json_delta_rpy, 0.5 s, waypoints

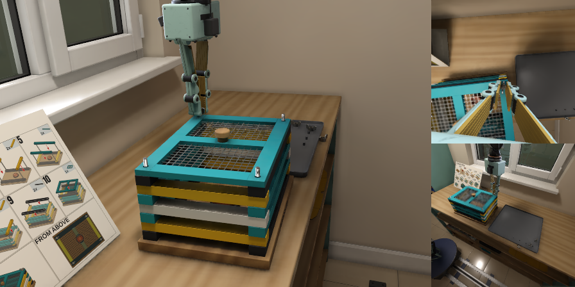R 807 -175 206, 0 0 -100, 29 -96 0, 16. Base. Camera 31 433 492, 71 -60 -37, -66 -75 -5

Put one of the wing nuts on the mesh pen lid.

{"arm": {"position": {"x": 0.2, "y": -0.6, "z": 1.2}, "rotation": {"roll": 0.0, "pitch": 0.1, "yaw": -47.6}, "grip": 0.00}, "base": {"forward": 0.2, "left": -0.3, "turn_left": 0.0}}
